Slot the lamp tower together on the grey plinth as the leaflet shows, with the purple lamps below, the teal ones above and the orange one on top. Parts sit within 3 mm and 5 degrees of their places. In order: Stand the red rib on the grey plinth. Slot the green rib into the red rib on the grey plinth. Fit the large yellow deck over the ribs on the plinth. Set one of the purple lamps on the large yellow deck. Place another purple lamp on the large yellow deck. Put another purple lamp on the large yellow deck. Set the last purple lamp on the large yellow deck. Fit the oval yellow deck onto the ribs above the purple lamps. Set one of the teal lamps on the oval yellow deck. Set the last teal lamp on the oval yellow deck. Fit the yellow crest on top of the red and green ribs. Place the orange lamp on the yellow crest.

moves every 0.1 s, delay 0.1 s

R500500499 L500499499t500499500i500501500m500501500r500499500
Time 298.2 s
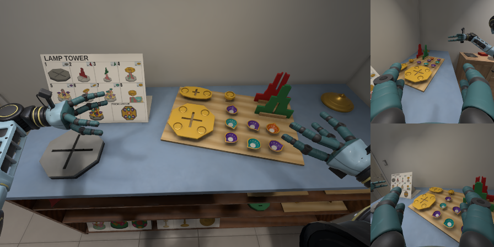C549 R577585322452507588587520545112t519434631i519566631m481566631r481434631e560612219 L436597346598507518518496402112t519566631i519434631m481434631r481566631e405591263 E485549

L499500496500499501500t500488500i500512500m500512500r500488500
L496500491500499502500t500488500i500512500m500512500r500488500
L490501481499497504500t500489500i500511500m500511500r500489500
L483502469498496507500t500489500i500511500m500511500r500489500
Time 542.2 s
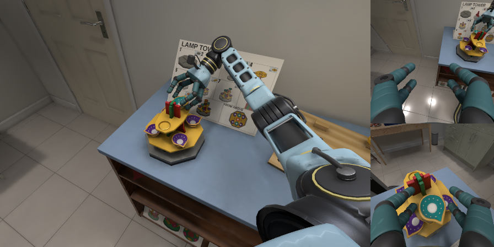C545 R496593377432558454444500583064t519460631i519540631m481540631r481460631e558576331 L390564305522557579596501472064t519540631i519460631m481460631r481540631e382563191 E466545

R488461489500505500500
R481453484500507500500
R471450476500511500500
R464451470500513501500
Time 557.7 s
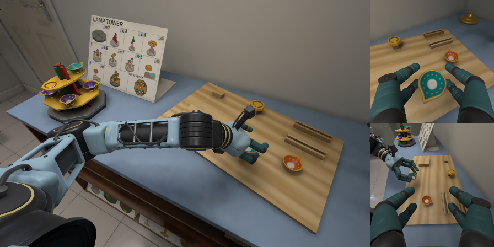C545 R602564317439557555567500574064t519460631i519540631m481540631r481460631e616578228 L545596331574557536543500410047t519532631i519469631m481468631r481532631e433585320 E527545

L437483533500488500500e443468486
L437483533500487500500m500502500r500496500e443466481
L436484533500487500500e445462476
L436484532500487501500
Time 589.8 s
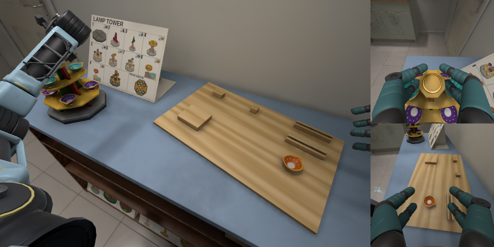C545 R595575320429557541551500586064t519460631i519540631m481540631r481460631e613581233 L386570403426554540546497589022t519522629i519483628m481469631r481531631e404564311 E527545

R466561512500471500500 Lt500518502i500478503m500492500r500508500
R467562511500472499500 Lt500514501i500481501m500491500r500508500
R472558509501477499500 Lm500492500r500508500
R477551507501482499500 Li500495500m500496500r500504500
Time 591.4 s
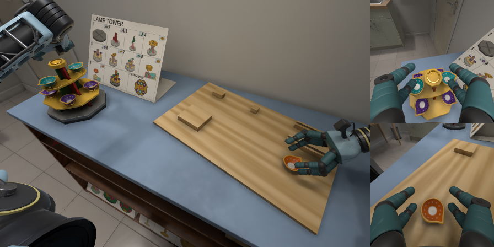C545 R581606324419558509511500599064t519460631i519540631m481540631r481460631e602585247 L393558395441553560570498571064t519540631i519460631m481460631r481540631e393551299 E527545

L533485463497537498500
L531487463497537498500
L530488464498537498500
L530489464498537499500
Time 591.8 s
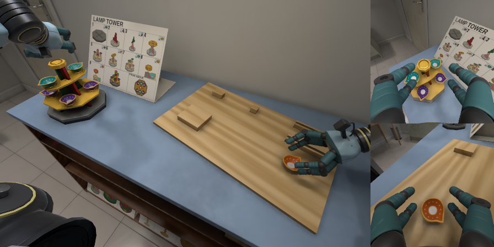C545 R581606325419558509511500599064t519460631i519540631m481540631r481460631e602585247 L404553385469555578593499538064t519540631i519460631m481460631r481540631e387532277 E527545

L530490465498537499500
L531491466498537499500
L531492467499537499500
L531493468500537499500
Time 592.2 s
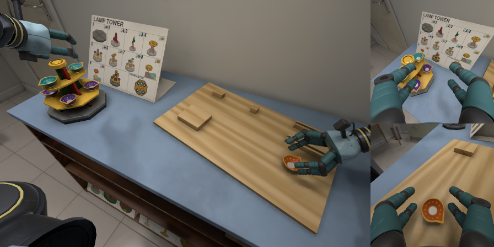C545 R581606325419558509511500599064t519460631i519540631m481540631r481460631e602585247 L414550374502557582600500498064t519540631i519460631m481460631r481540631e385531260 E527545

L531495468500537500500
L531497468500538500500
L532498468500538500500
L532499469500538500500
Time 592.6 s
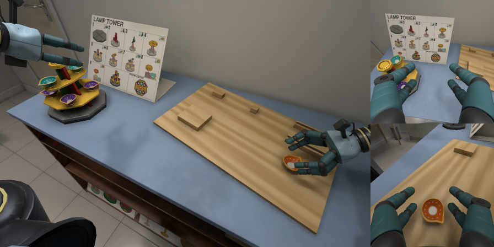C545 R581606325419558509511500599064t519460631i519540631m481540631r481460631e602585248 L426549363538557573589500454064t519540631i519460631m481460631r481540631e383542253 E527545

L530500471500535500500
L526500474500531500500
L520500480500524500500
L514500486500517500500
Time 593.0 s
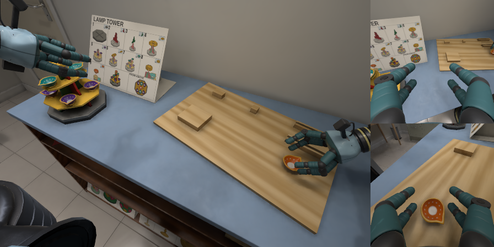C545 R581606325419558509511500599064t519460631i519540631m481540631r481460631e602585247 L435550355558557558570500429064t519540631i519460631m481460631r481540631e382548255 E527545

hold
L504499495
hold
L501499498500501500500
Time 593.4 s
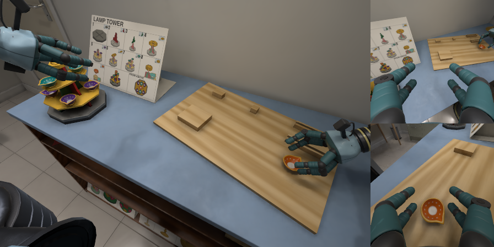C545 R581606325419558509511500599064t519460631i519540631m481540631r481460631e602585247 L437550352565557551562500421064t519540631i519460631m481460631r481540631e382549257 E527545

hold
hold
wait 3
R502500498
hold
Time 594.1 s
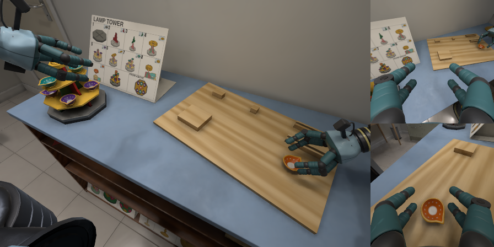C545 R581606325419558509511500599064t519460631i519540631m481540631r481460631e602585247 L437550352565557551561500421064t519540631i519460631m481460631r481540631e382549257 E527545

hold
hold
hold
R500502499
R500505499
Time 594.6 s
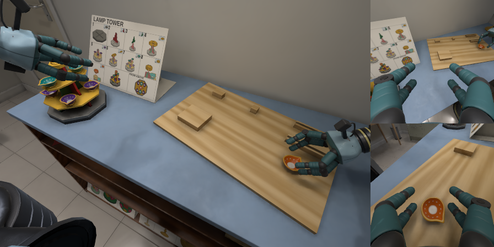C545 R581606324419558509511500599064t519460631i519540631m481540631r481460631e602585247 L437550352565557551561500421064t519540631i519460631m481460631r481540631e382549257 E527545

R500510499
R500514499
R500514499501501500500
R500511499
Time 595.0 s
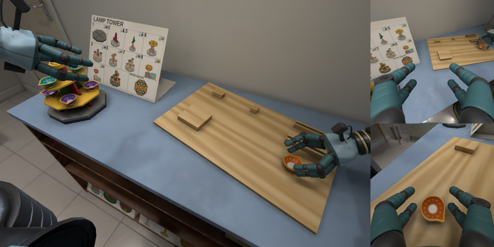C545 R581609325419558509511500599064t519460631i519540631m481540631r481460631e602585247 L437550352565557551561500421064t519540631i519460631m481460631r481540631e382549257 E527545

R500506499
R500503499500500500500
hold
Rt500505500i500495500m500495500r500505500
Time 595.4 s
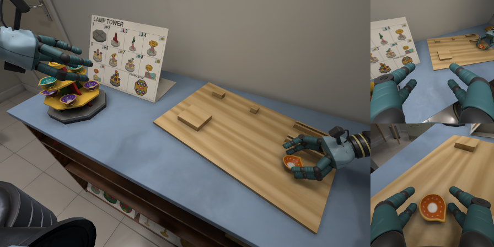C545 R581612325419558510512499599064t519460631i519540631m481540631r481460631e601587247 L437550352565557551561500421064t519540631i519460631m481460631r481540631e382549257 E527545

hold
Rt500505500i500495500m500495500r500505500
Rt500505500i500495500m500495500r500505500
Rt500503500
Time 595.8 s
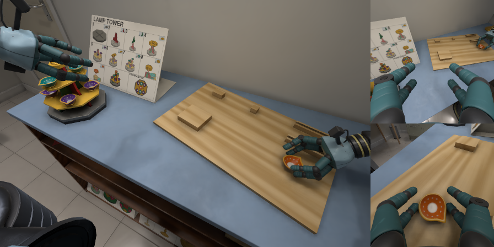C545 R581612325419558510512500599054t519465631i519535631m481535631r481465631e601586247 L437550352565557551561500421064t519540631i519460631m481460631r481540631e382549257 E527545

Rt500503500i500495499m500495499r500505499
Rt500501500i500498500m500497500r500503500
Rt500502500i500497500m500496499r500504499
Rt500501500i500500501m500499500r500501500
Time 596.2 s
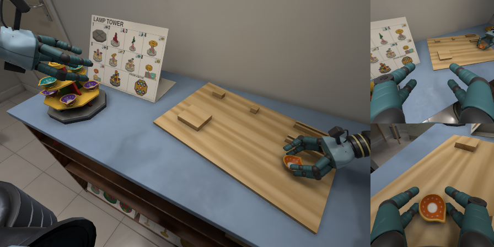C545 R581612325419558510512500599047t519468631i519531631m481533631r481467631e601586247 L437550352565557551561500421064t519540631i519460631m481460631r481540631e382549257 E527545

hold
Ri500501500
Rm500498500r500502500
hold
R500498499
R500495499m500497500
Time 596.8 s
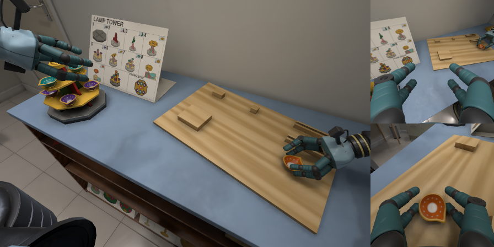C545 R581612325419558510512500599046t519469631i519531631m481533631r481467631e601586247 L437550352565557551561500421064t519540631i519460631m481460631r481540631e382549257 E527545

R500488498r500503500
R500481498
R501471498
R500464499 L500499498
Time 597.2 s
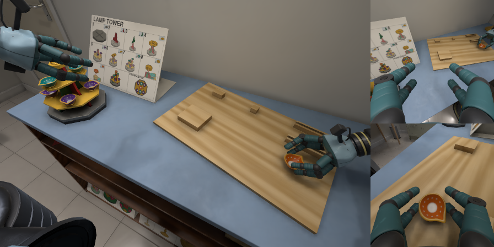C545 R581609325419558510512500599046t519469631i519531631m481532631r481467631e602586247 L437550352565557551561500421064t519540631i519460631m481460631r481540631e382549257 E527545

R500465499
R500472499r500503499
R500483499m500496499
Rr500504499
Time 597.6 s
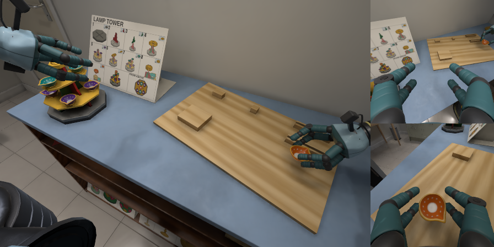C545 R581598325419558510512500599046t519469631i519531631m481533631r481468631e603582248 L437550352565557551561500421064t519540631i519460631m481460631r481540631e382550257 E527545

hold
hold
hold
Rm500496500 B500501503
B499504513
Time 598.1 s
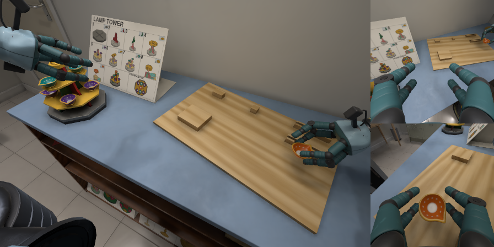C545 R581596325419558510512500599046t519469631i519531631m481532631r481468631e603582248 L437550352565557551561500421064t519540631i519460631m481460631r481540631e382550257 E527545

Rr500504500 B498508528
B496513544
B495517556
B494520566
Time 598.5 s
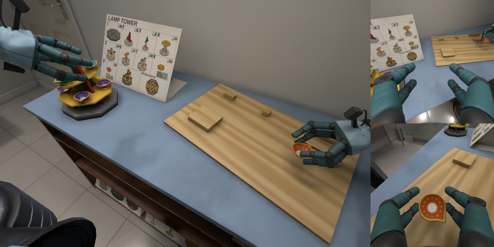C545 R581597325419557510512500599046t519469631i519531631m481532631r481468631e602582248 L437550352565557551561500421064t519540631i519460631m481460631r481540631e381550257 E527545

B494521572
Rr500505499 B494522576
B494522576
B493521572
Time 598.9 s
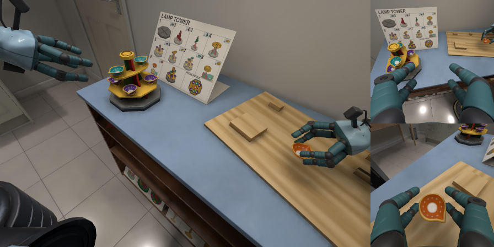C545 R581596325419558510512500599046t519469631i519531631m481532631r481468631e603582248 L437550352565557551561500421064t519540631i519460631m481460631r481540631e382550257 E527545

B494519565
Rm500495499 B495516555
B497513543
Rr500504500 B498509528
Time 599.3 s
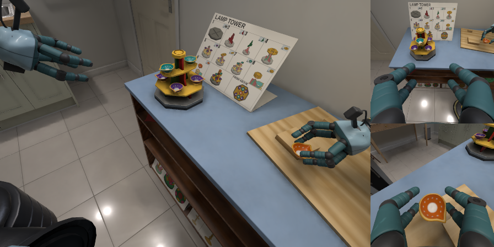C545 R581596325419558510512500599046t519469631i519531631m481532631r481468631e603582250 L438550352565557551561500421064t519540631i519460631m481460631r481540631e382550256 E527545

B499504514
B501502510
B504503518
B507506533
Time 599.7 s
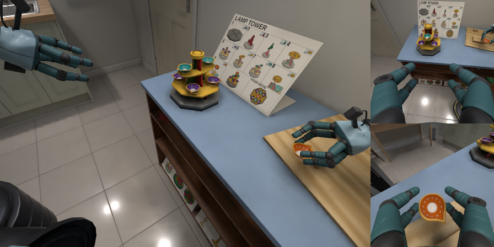C545 R581596325419558510512500599046t519469631i519531631m481532631r481468631e603582248 L438550352565557551561500421064t519540631i519460631m481460631r481540631e382549257 E527545

Rr500505499 B510508548
R498499500 B512511560
B514513568
Rr500505499 B515514574
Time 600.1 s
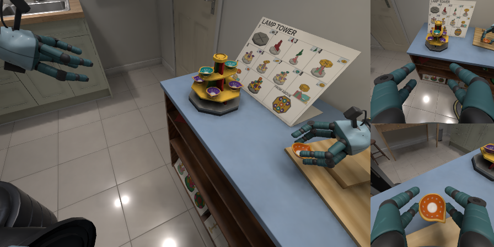C545 R581596325419558510512500599046t519469631i519531631m481532631r481468631e603582248 L437550352565557551561500421064t519540631i519460631m481460631r481540631e382549257 E527545

B515514576
B514514575
B514513570
B513511562
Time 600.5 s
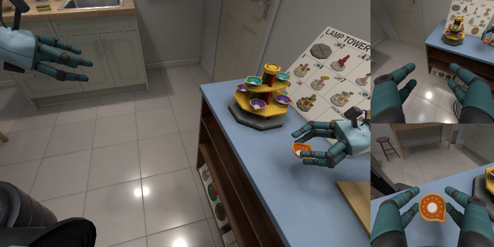C545 R581596325419558510512500599046t519469631i519531631m481532631r481468631e603582248 L437550352565557550561500421064t519540631i519460631m481460631r481540631e382550257 E527545

Rr500506499 B510509551
B507507538
Rm500495500 B505504523
Rr500505500
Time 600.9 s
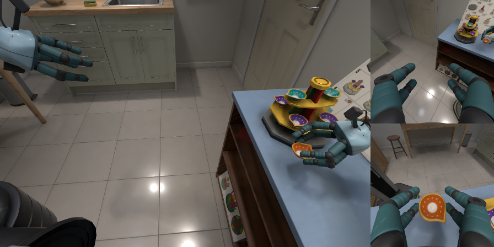C545 R581596324419558510512500599046t519469631i519531631m481532631r481468631e603582248 L437550352565557551561500421064t519540631i519460631m481460631r481540631e382550256 E527545

hold
hold
hold
Rm500494499
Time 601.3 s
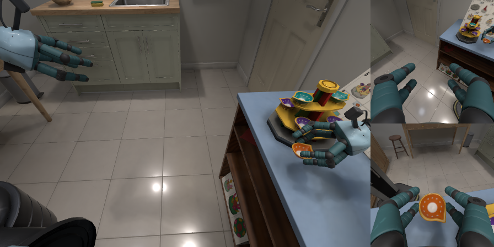C545 R581596325419558510512500599046t519469631i519531631m481532631r481468631e603582248 L437550352565557551561500421064t519540631i519460631m481460631r481540631e382550257 E527545

hold
hold
hold
R502497500500503500500r500506499
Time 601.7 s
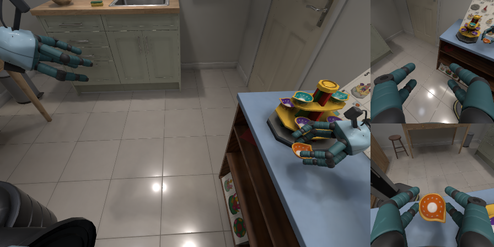C545 R581596325419558510512500599046t519469631i519531631m481532631r481468631e603582248 L437550352565557551561500421064t519540631i519460631m481460631r481540631e382550257 E527545

R503493503500507500500
R507487508500514500500
R510481512500521500500
R514475517500528500500
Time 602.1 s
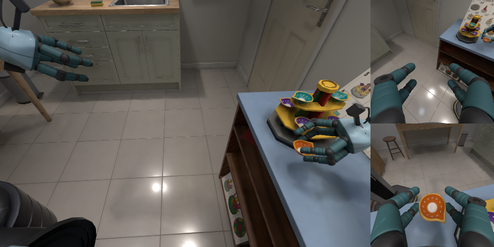C545 R582594327420558517521500598046t519469631i519531631m481532631r481468631e604583247 L437550352565557551561500421064t519540631i519460631m481460631r481540631e382550257 E527545

R516471520501533500500t500499500
R517468522501536500500
R518467522501537501500
R518466523501537501500r500506498
